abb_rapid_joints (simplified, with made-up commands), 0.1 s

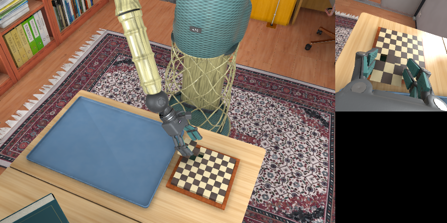R joints 124 0 29 97 49 -21 65, 752 180 97, 8 67 -74, 99 -11 0, 75. Torso joints 633. Camera 1443 337 1057, -63 -24 -74, -37 93 2
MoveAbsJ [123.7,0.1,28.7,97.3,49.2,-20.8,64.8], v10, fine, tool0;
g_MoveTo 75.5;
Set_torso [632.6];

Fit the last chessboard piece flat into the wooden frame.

MoveAbsJ [123.6,-1.0,28.6,96.8,47.4,-23.6,64.0], v150, fine, tool0;
g_MoveTo 66.1;
